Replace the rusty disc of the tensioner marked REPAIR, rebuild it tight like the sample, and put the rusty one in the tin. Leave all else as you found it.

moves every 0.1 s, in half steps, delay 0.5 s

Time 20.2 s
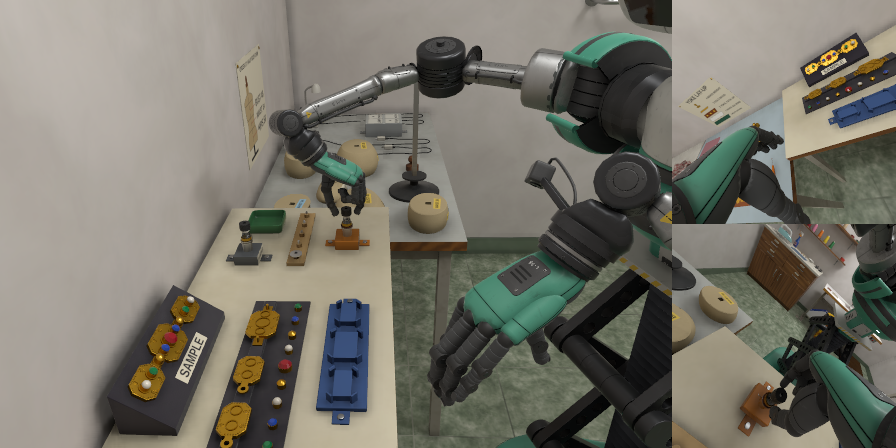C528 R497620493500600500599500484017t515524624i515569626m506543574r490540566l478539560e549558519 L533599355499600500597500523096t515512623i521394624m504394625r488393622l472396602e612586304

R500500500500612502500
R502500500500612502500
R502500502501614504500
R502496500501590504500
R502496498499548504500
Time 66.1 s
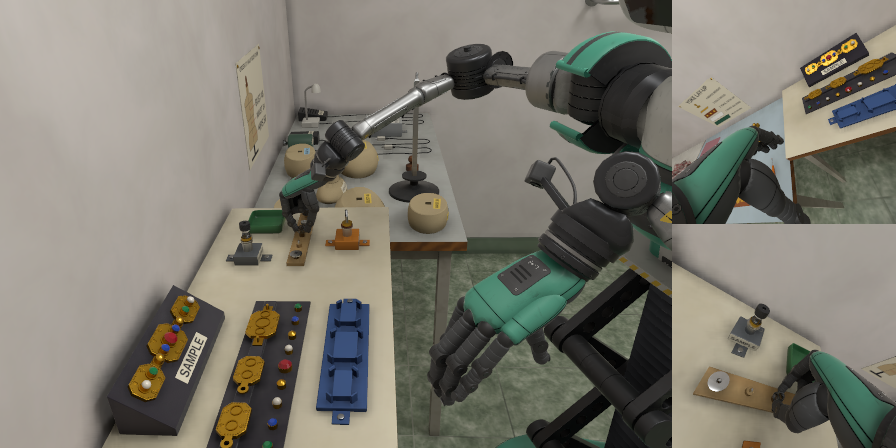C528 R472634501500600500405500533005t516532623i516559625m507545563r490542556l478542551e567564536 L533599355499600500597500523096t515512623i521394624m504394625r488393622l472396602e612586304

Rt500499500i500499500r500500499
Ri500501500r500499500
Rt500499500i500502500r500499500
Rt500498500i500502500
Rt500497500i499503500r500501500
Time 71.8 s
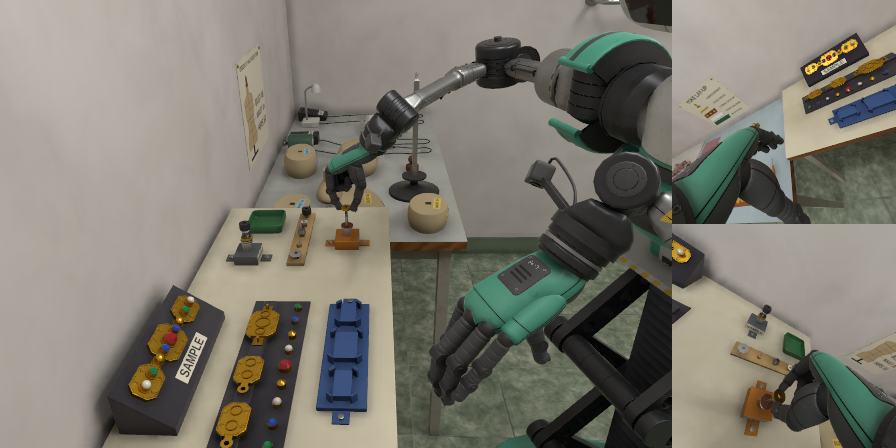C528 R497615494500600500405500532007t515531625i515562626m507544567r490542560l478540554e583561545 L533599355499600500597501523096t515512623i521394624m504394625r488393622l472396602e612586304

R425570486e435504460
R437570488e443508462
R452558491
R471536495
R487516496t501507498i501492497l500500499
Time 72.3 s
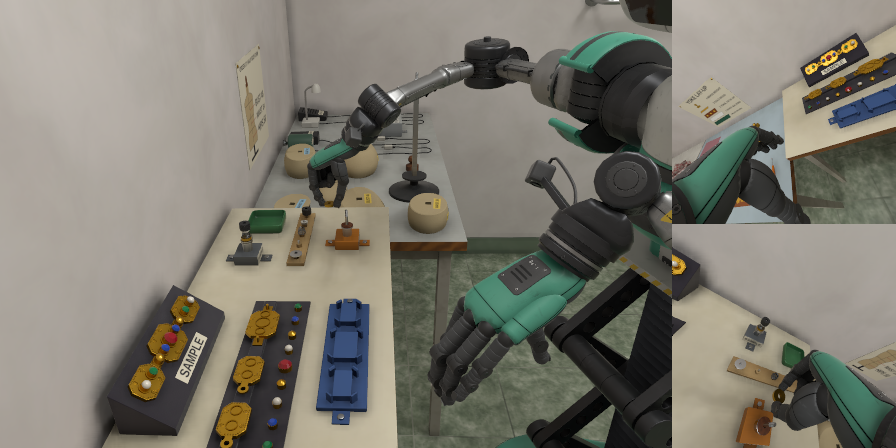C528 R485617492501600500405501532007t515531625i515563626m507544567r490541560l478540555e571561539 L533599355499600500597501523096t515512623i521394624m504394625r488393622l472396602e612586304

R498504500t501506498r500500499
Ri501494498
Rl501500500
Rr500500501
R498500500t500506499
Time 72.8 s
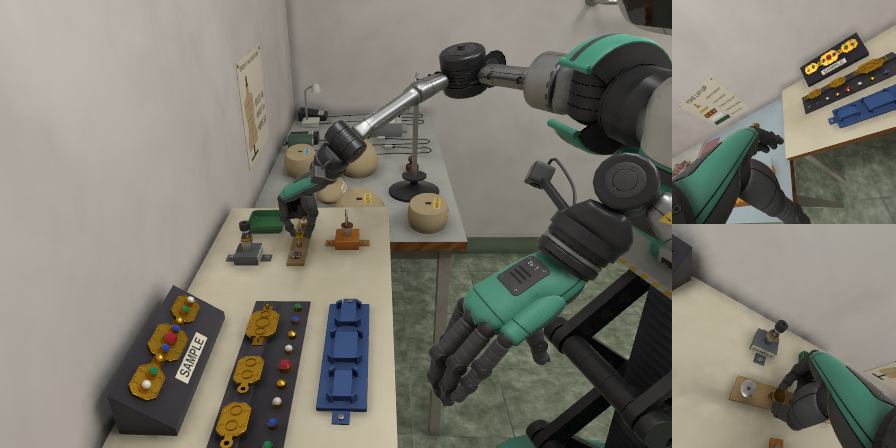C528 R472631489501600500405501532007t515531625i515562626m507544567r490541560l478540555e562562533 L533599355499600500597501523096t515512623i521394624m504394625r488393622l472396602e612586304

R498502502
R498506502
R500508500
R500508500
R500508500
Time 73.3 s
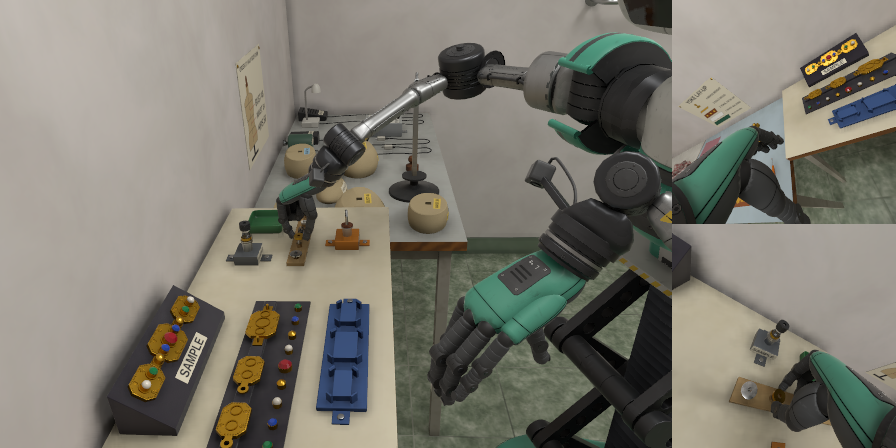C528 R472631489500600500405500533007t516531625i516562626m507544568r490541560l479540554e562563533 L533599355499600500597500523096t515512623i521394624m504394625r488393622l472396602e612586304

R500510500
R502508500
hold
hold
R500500500
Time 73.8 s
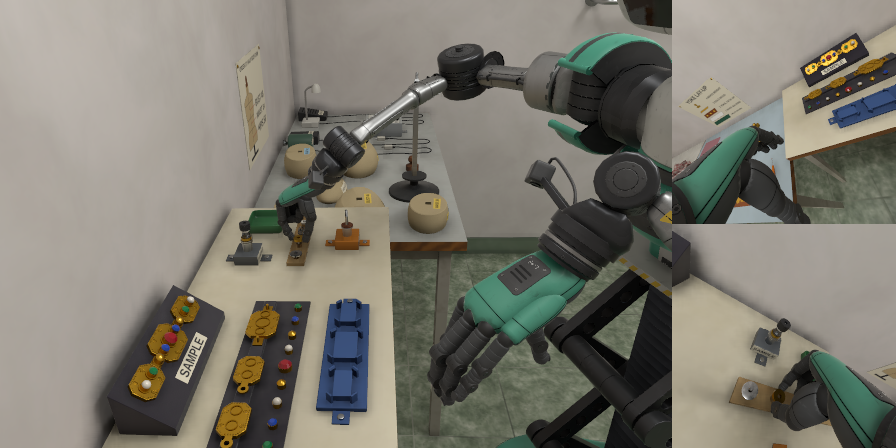C528 R472633490500600500405500533007t516531625i516562626m507544568r490541560l479540554e561563532 L533599355499600500597500523096t515512623i521394624m504394625r488393622l472396602e612586304

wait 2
Rt500503499i500497499
Rt499500500i500499500
Rt500499500i500501500
Rt500498500i500502500
Rt500498500i500502500
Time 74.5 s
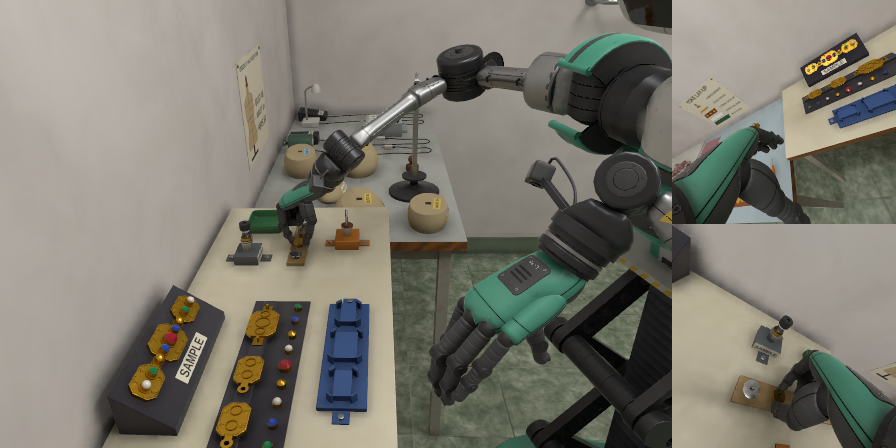C528 R472634490500600500405500532007t516531625i516562626m507544568r490541560l479540554e561563532 L533599355499600500597500523096t515512623i521394624m504394625r488393622l472396602e612586304

Rt500497500i500503500
Rt500494500i500506500m500500502r500500502l500500502
Rt500495500m500499503r500499503
Rm500499504r500498503
Rt500500499r500499503l500500502
Rm499501503
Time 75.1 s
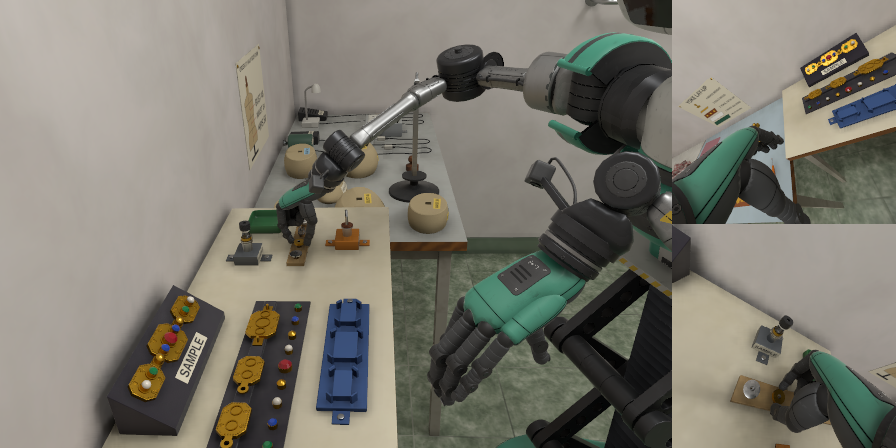C528 R472634490500600500405500532011t515528625i516565626m507544568r490541560l479540554e561563532 L533599355499600500597500523096t515512623i521394624m504394625r488393622l472396602e612586304

Rm499500502
Rm500501502r500500501l500499501
hold
R502494500
R504484501l500500501
R508474501
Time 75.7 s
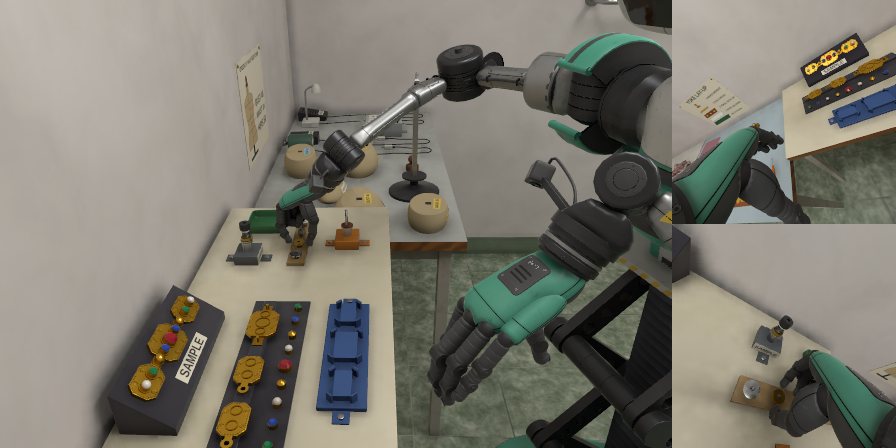C528 R472634490500600500405500532018t515524624i516570626m506543573r491540565l479540558e561563532 L533599355499600500597500523096t515512623i521394624m504394625r488393622l472396602e612586304

R511466502
R511466502
R509476503
R506488499
hold
hold
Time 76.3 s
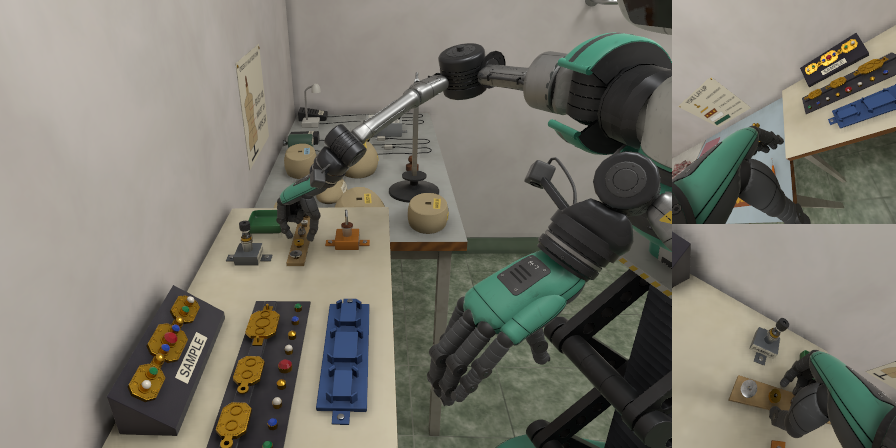C528 R473630490500600500405500532018t515524624i516570626m507544574r491540566l478540559e563562533 L533599355499600500597500523096t515512623i521394624m504394625r488393622l472396602e612586304

hold
Rt499499501i499501500
Rt500491502i499510501
Rt500479502i499523501
Rt500470499i500529499
Rt500473497i501525497
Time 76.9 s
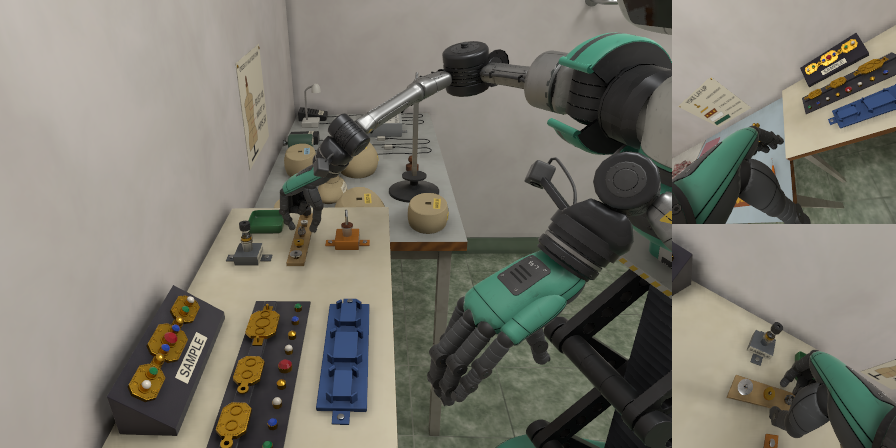C528 R474627490500600500405500532018t515524624i515570626m507544574r491540566l478540559e564562534 L533599355499600500597500523096t515512623i521394624m504394625r488393622l472396602e612586304

hold
hold
hold
hold
R502492502t500505501i499494501
R507484503t500510501i499489501
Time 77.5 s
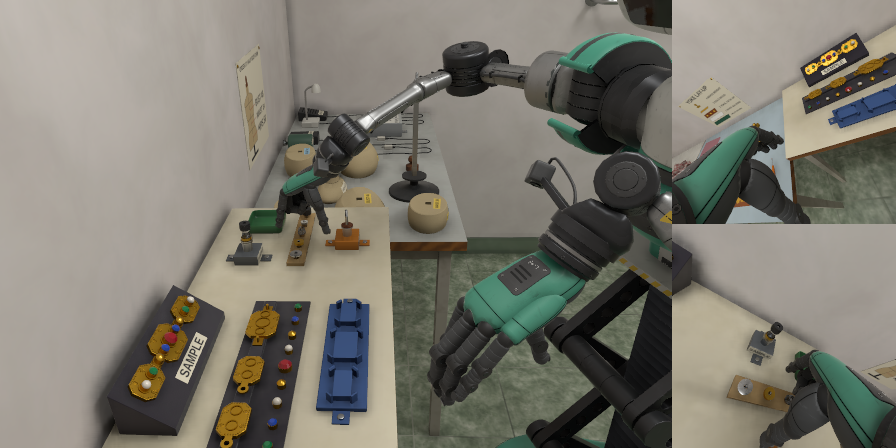C528 R474627490500600500405500532068t515490624i515603625m507544574r491540566l478540559e564562534 L533599355499600500597500523096t515512623i521394624m504394625r488393622l472396602e612586304

R513474504t500513501i500488500
R517466503t500511499
R523462502t500511493i500493491
R527462506500502502500t500512485i500489483
R530468507t501511484i501489484
R532474507t501509488i502490490
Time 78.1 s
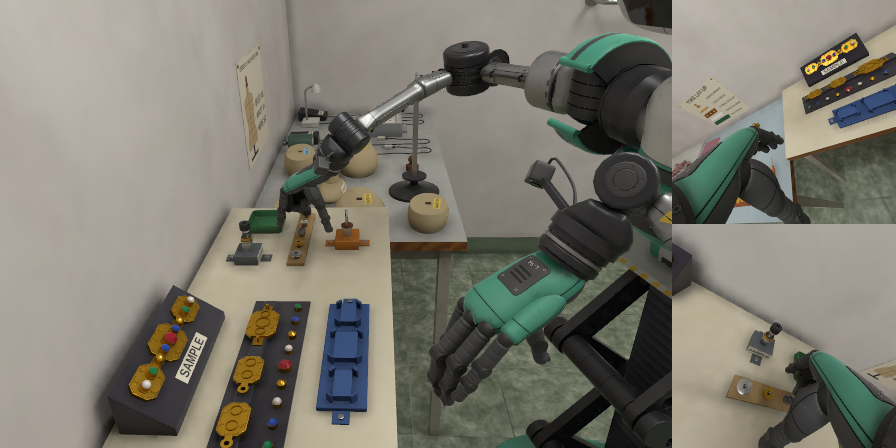C528 R475625490500600500405500533058t515495624i515594627m507544574r491540566l478540559e565561535 L533599355499600500597500523096t515512623i521394624m504394625r488393622l472396602e612586304

R533486507t501511495i501491497
R535494506500498500500t500502499i500499499
R536500508t500501500i500499500
R535500506t500502500i500498500
R533500507500500502500
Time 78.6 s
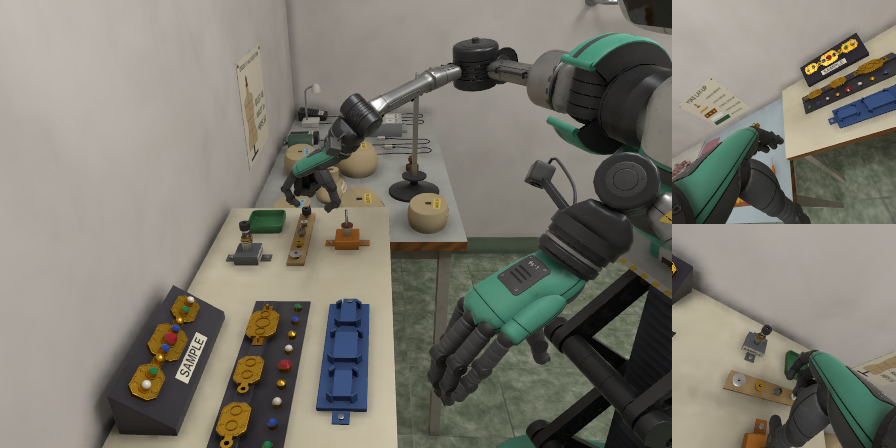C528 R481616492499600500406499533031t516515610i516578609m507544574r491540566l478540559e571561539 L533599355499600500597500523096t515512623i521394624m504394625r488393622l472396602e612586304

R531498505
R529500505t500501499
R525500504t500503499i500497499m500500497r499501498l501500498
R519506505t500499500i500499500m499500500r499500500l501499500
R515512504t500502499i500497499m500500499r500500499l500500499
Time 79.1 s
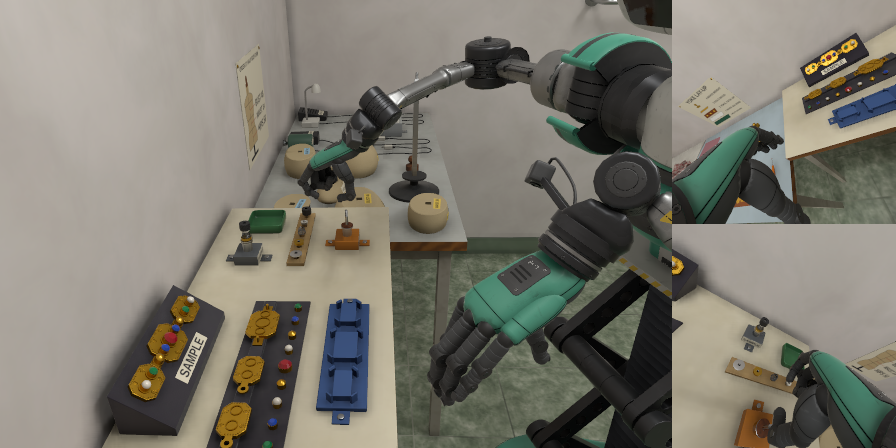C528 R490615493499600500405498533021t516521607i517571608m507544574r491540566l478540559e579561543 L533599355499600500597500523096t515512623i521394624m504394625r488393622l472396602e612586304

R511524502500500502500t501500501i500501501m500500502r500500501l500500501
R506534501t501501500r500500501l500500501
R502542502
R500546500
R500546500
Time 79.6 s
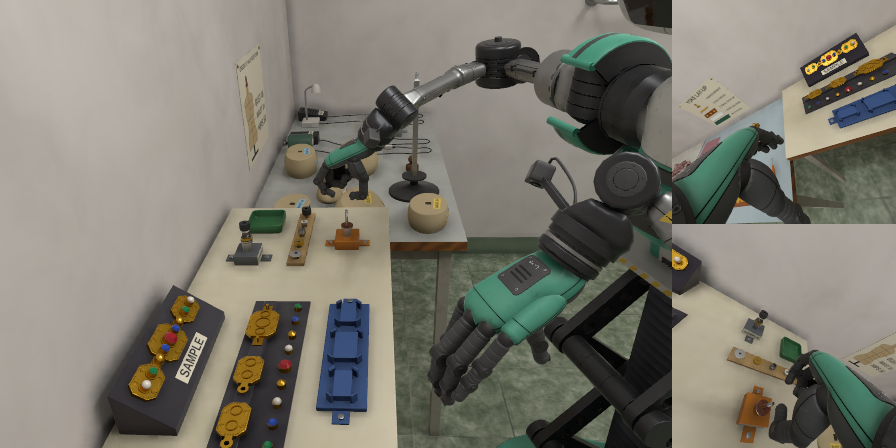C528 R496616495498600501406497533017t516524606i517568607m506544573r490540565l479539559e584562545 L533599355499600500597500523096t515512623i521394624m504394625r488393622l472396602e612586304

R500540498
R502530500
R502520500
hold
R500502500
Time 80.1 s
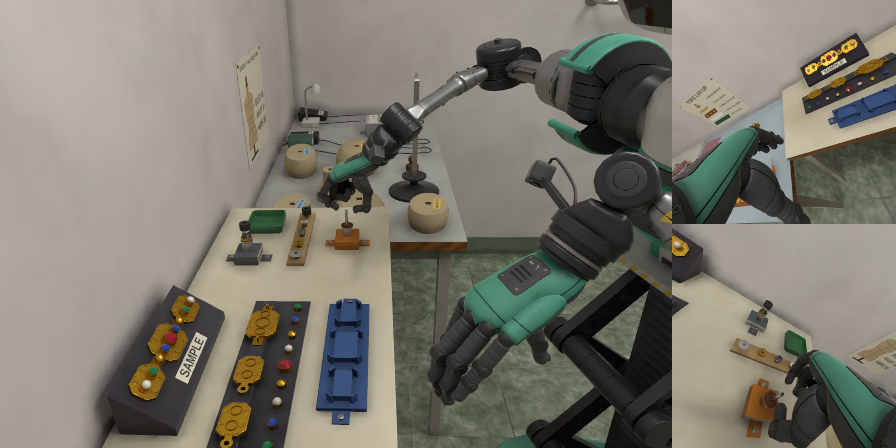C528 R497626495497600501406497533017t517525606i517569608m506544574r490540566l479539560e584563545 L533599355499600500597501523096t515512623i521394624m504394625r488393622l472396602e612586304

R500500500
hold
hold
Rt500505500i500495500
hold
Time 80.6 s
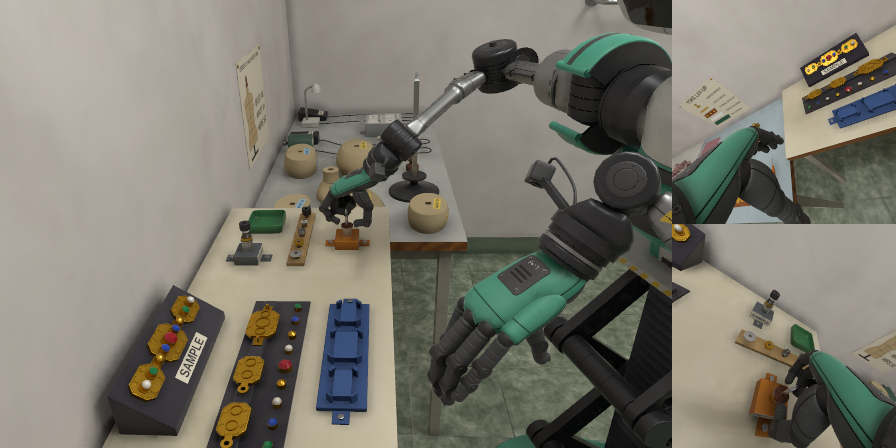C528 R497631495497600501406497533017t517525606i517569608m506544574r490540566l479539560e583563545 L533599355499600500597501523096t515512623i521394624m504394625r488393622l472396602e612586304

R500500500i500495500
Ri501495500
Rt500497500i501497500
Rt500499499i500498498m500500499r500500499l500500499
Rt500501499i500498498m500500497r500500497l501500497
Rt500503499i500497498
Rm500500497r500500497
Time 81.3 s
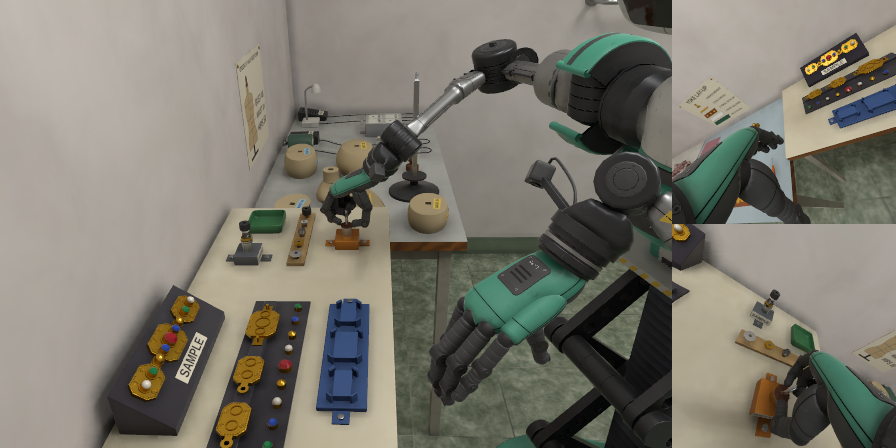C528 R497631495497600501406497533010t517529606i517564608m506544574r490540566l479539560e583563545 L533599355499600500597501523096t515512623i521394624m504394625r488393622l472396602e612586304

Rm500500497r500500497l500500498
Rm500500497l500500498
Rm500500497r500501498l500501498
hold
hold
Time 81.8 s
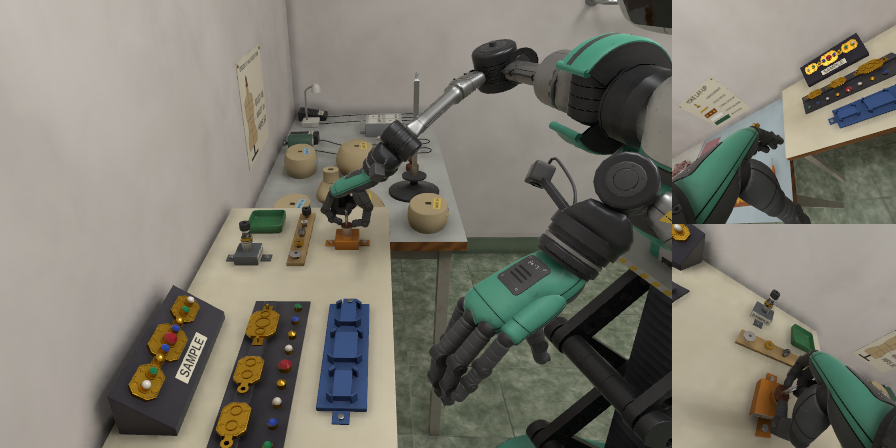C528 R497631495497600501406497533010t517528606i518563607m506544571r490540563l479539557e583563545 L533599355499600500597501523096t515512623i521394624m504394625r488393622l472396602e612586304

Rm500500499r500501499l500501499
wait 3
R500496502
R500488502500502500500
R500478500500504500500
R500464498502506500500
R500452498500510500500
R500450498500514500500
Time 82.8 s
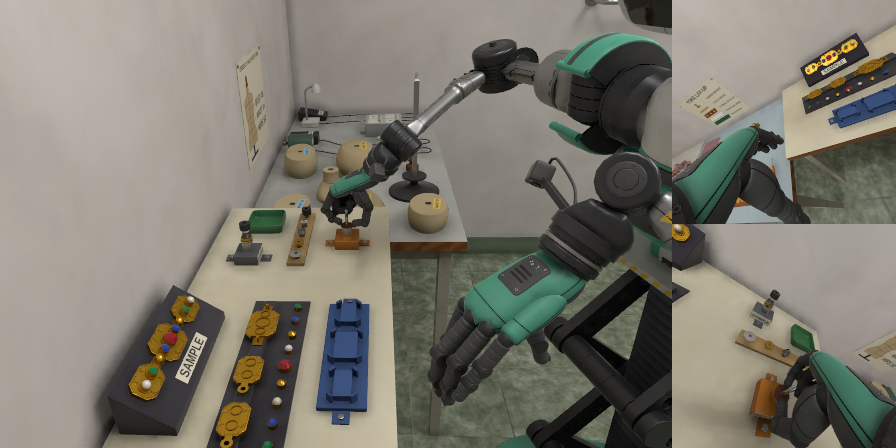C528 R497631495497600501406497533010t517529606i518563607m506544567r490541559l478541554e583563545 L533599355499600500597501523096t515512623i521394624m504394625r488393622l472396602e612586304

R498458500500516500500
R488472504500516498500
R478486512500518498500
R458496519500520498500
R442498528500522498500e456490481
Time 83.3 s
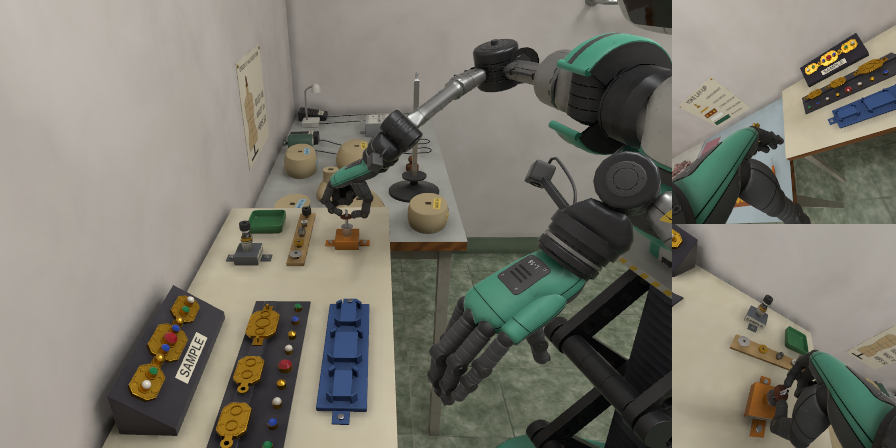C528 R497624495497600501408497538009t517529606i518563607m506544567r490541559l478541554e583563545 L533599355499600500597501523096t515512623i521394624m504394625r488393622l472396602e612586304

R425500536500522498500e452488475
R414500542500522500500e447488470
R408510545500520500500
R404516546500518500500
R406532547500518500500
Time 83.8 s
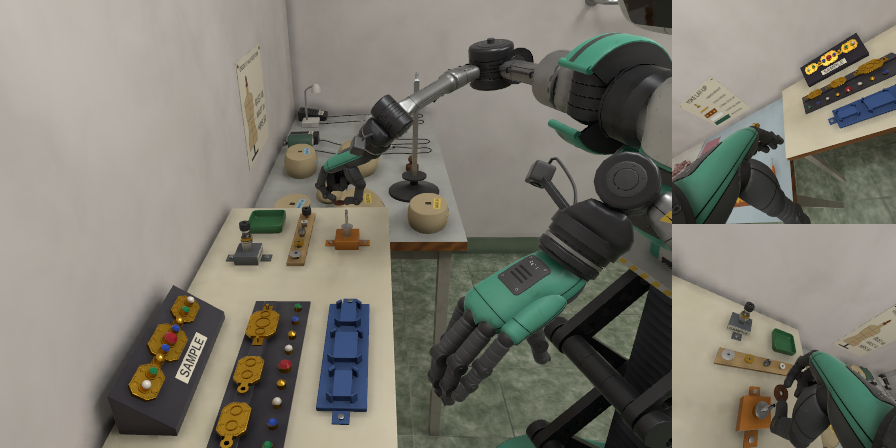C528 R492619498498600501415498552009t517529606i518563607m506544567r490541559l478541554e576562542 L533599355499600500597501523096t515512623i521394624m504394625r488393622l472396602e612586304

R410546545500516500500
R419556539500514500500
R430556533500512502500
R450546526500510502500
R466534518
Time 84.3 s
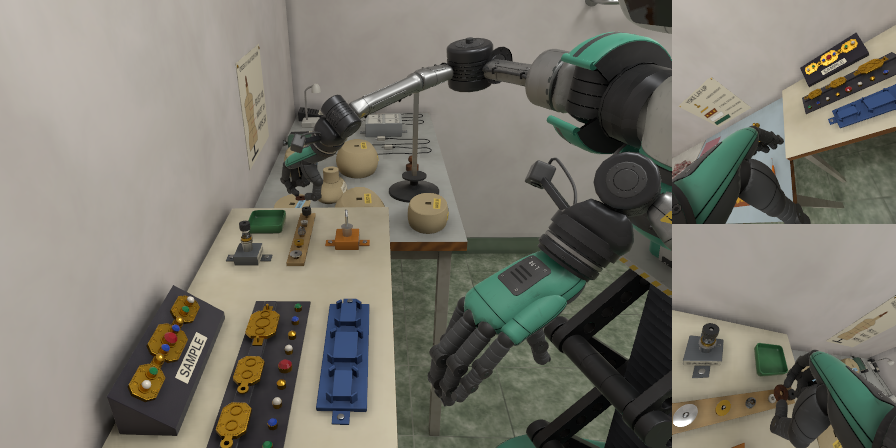C528 R469621508500600500425500566009t517529606i518563607m506544567r490541559l478541554e561560532 L533599355499600500597501523096t515512623i521394624m504394625r488393622l472396602e612586304

R483518509
hold
hold
hold
hold
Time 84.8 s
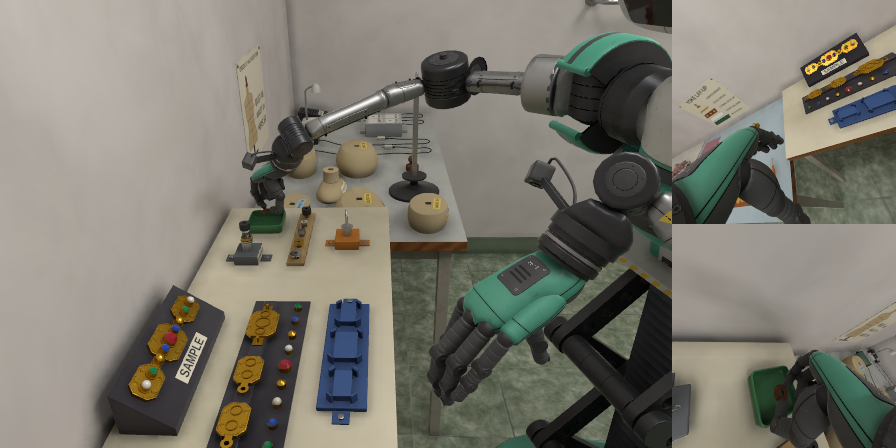C528 R452633517501600499433501574009t517529606i518563607m506544567r490541559l478541554e549565519 L533599355499600500597500523096t515512623i521394624m504394625r488393622l472396602e612586304

R502504502
R502508502
R502512502
R500512502
R500512502
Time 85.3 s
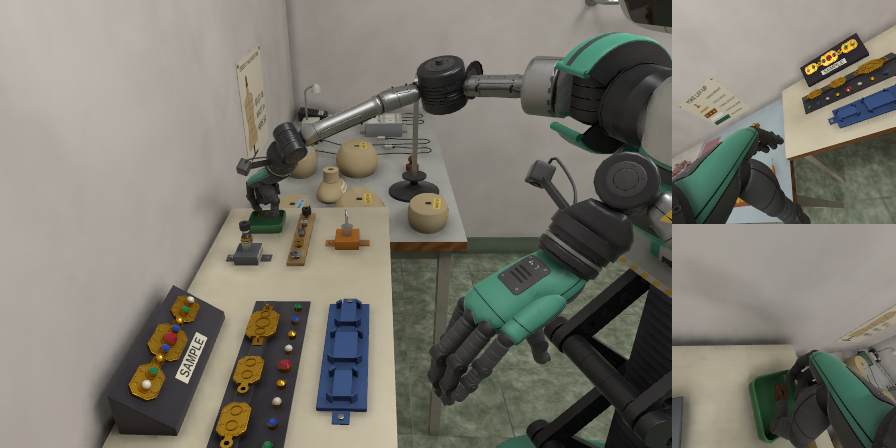C528 R451635517500600500433500574009t517529606i518563607m506544567r490541559l478541554e549566519 L533599355499600500597501523096t515512623i521394624m504394625r488393622l472396602e612586304

R502512500
R502510500
R502510500
hold
hold
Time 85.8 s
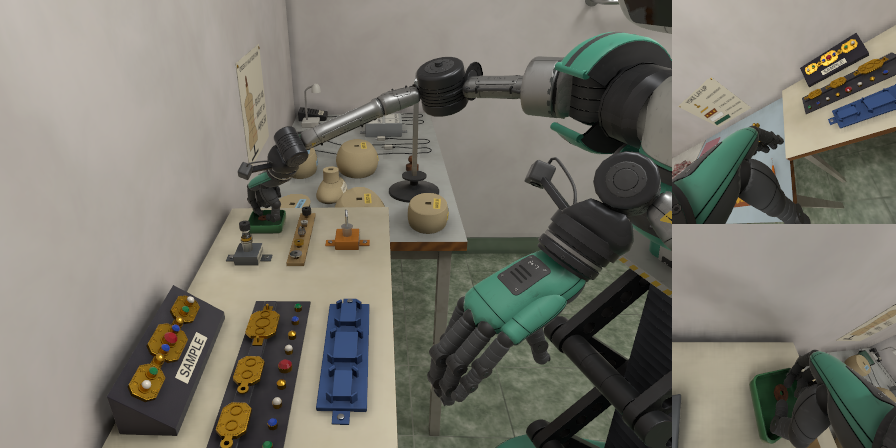C528 R451637518500600500433500574009t517529606i518563607m506544567r490541559l478541554e549567518 L533599355499600500597500523096t515512623i521394624m504394625r488393622l472396602e612586304

hold
Ri500497499
Rt500501500i500499500
Rt500499500i500501500
Rt500498500
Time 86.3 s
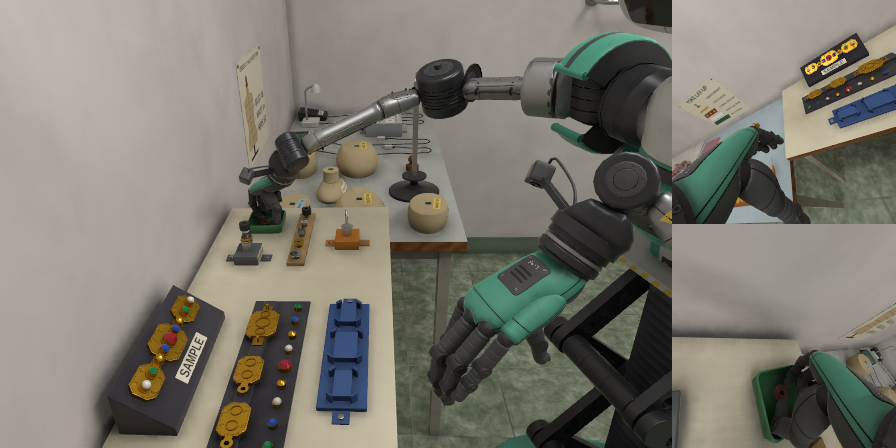C528 R451640518500600500433500574009t517529606i518563607m506544567r490541559l478541554e549568518 L533599355499600500597500523096t515512623i521394624m504394625r488393622l472396602e612586304

R500500502t500497500i500502500
Rt500499500i500503500m500500503r500500502l500499502
Rm500500504r500499503
R500496500m500500504l501499503
R498494500m500500503r500499503l501499503
R498488500m500500503
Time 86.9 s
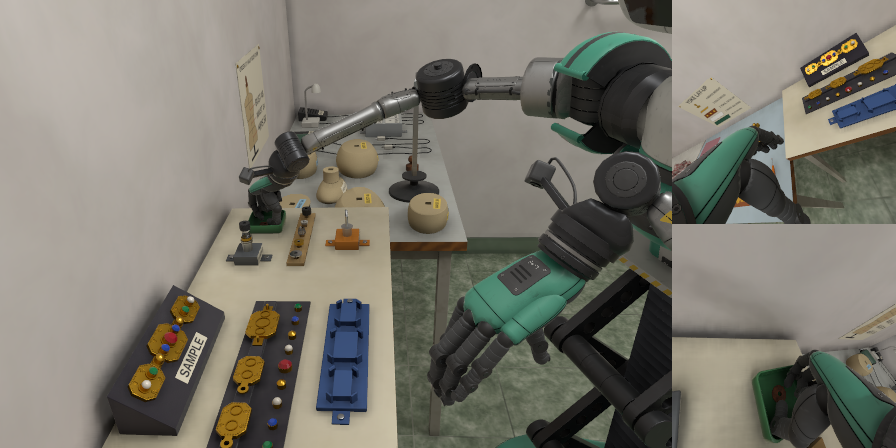C528 R451640518500600500433500574012t517527606i518564608m506544567r490541559l478541554e549568518 L533599355499600500597500523096t515512623i521394624m504394625r488393622l472396602e612586304

R500482500r500500502l500500502
R502476500m500500502r500500502l500500502
R502476500
R500486500
hold
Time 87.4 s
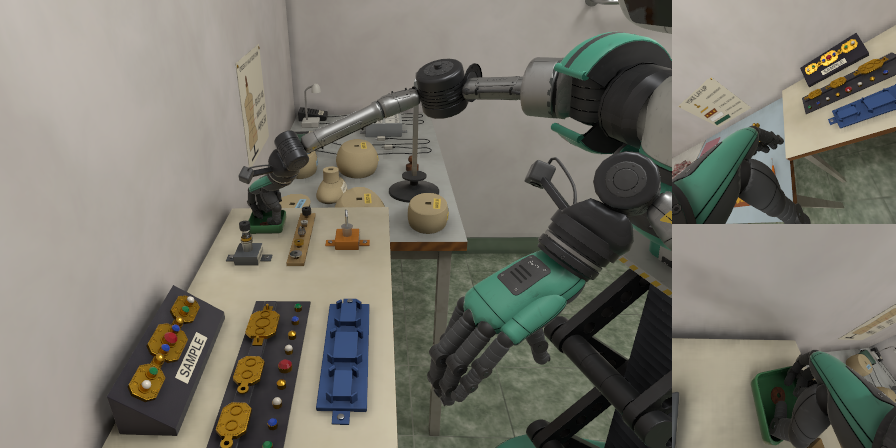C528 R451639518500600500433500574013t517527606i518567608m506544572r490540564l479539558e549567518 L533599355499600500597500523096t515512623i521394624m504394625r488393622l472396602e612586304

hold
hold
hold
R506492489500498500500t500497500i499503500
R514484475500496500500
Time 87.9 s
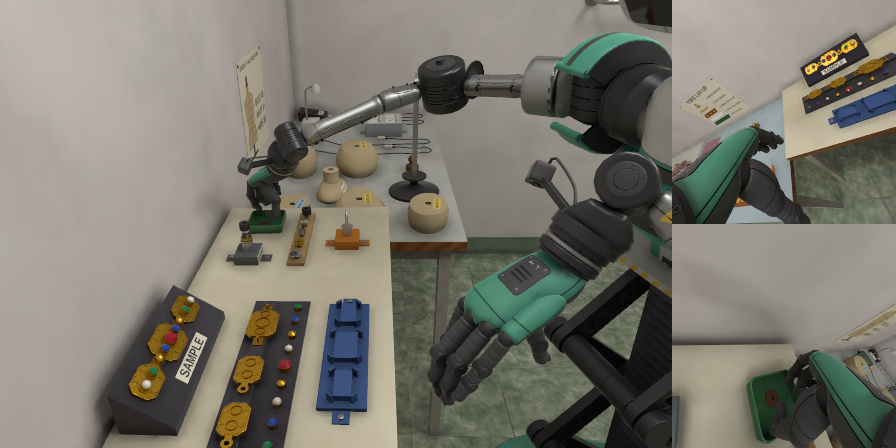C528 R451635518500600500433500574013t517527606i518567608m506544574r490540566l479539560e549566519 L533599355499600500597500523096t515512623i521394624m504394625r488393622l472396602e612586304

R525484453500494502500
R533488438500490502500
R542496420502488500500
R547498412502486500500
R548500405500482500500
R548498409500480500500e503490504
R545498416500480500500
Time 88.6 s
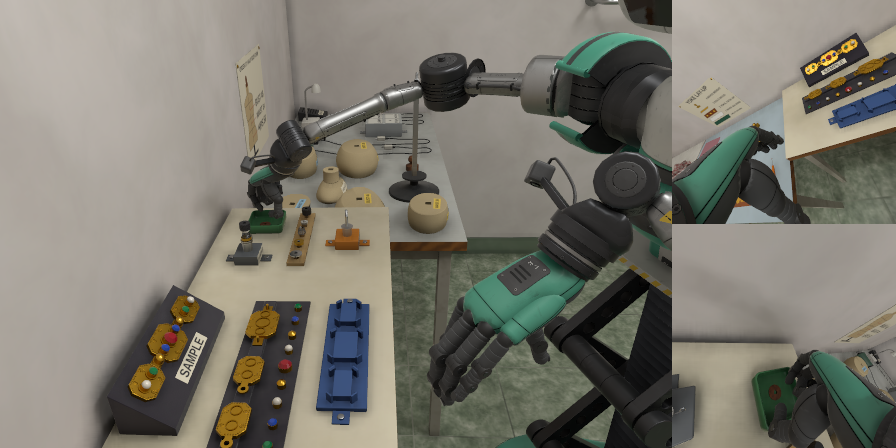C528 R454632512499600500431499572017t517524606i517569608m506544574r490540566l479539560e552564522 L533599355499600500597500523096t515512623i521394624m504394625r488393622l472396602e612586304

R539498425500480500500
R529502443500478500500
R518500463500478500500
R509500482500480500500
R503498493500480502500
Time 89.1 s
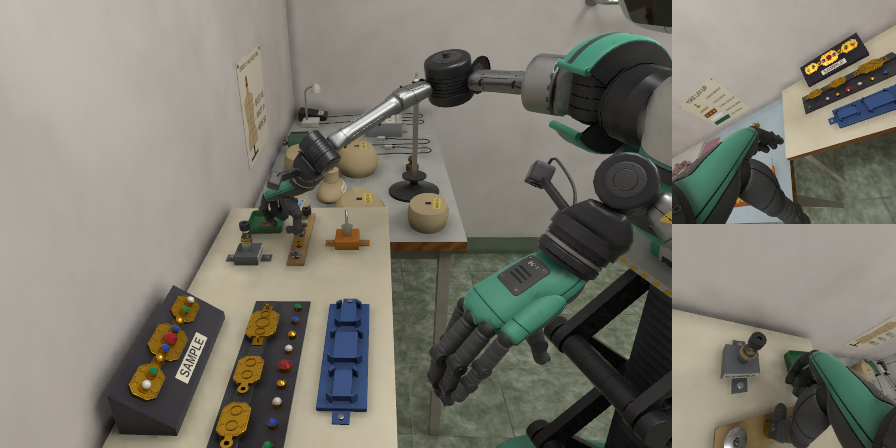C528 R466632490499600501421498561017t517524606i517570608m506544574r490540566l479539560e553563524 L533599355499600500597500523096t515512623i521394624m504394625r488393622l472396602e612586304

R502500500500482502500
R502504502500484500500
R500516500498486500500
R500526500500488500500
R500528502500492500500
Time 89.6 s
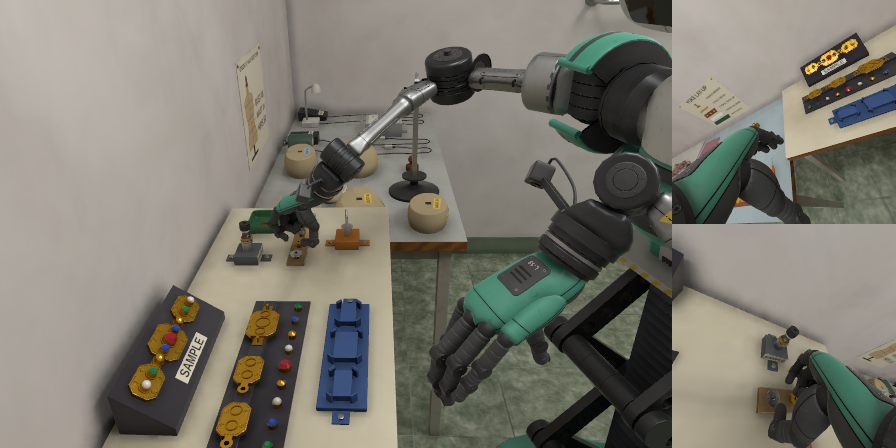C528 R471632479498600502411497546017t517524606i517570608m506544574r490540566l479539560e554563526 L533599355499600500597500523096t515512623i521394624m504394625r488393622l472396602e612586304

R500524502500494500500
R500514500
hold
hold
hold
